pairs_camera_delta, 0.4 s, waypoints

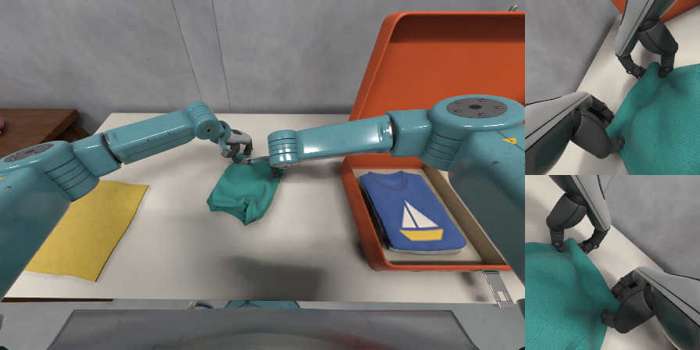R 45 -8 589, -2 65 76, 18 -75 64, 18, tips 16 34 122, 20 64 123, 4 70 124. L -76 -58 623, -6 63 78, -67 55 -50, 20, tips 16 -32 122, 21 -64 124, 4 -69 124. Base. Head 0 54. Camera 492, 0 -58 -81

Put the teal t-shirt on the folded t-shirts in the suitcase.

R: position x=+0 y=+2 z=+0 rotation rx=+0.4 ry=+0.0 rz=+0.1 grip=+2 thumb thumb_x=+0 thumb_y=-3 thumb_z=+2 index index_x=+0 index_y=+1 index_z=+1 middle middle_x=+0 middle_y=-2 middle_z=+0 | L: position x=-2 y=+3 z=+0 grip=+13 thumb thumb_x=+0 thumb_y=+9 thumb_z=+2 index index_x=+0 index_y=-6 index_z=+2 middle middle_x=+0 middle_y=-1 middle_z=+1 | head pan=-0.1 tilt=+0.0
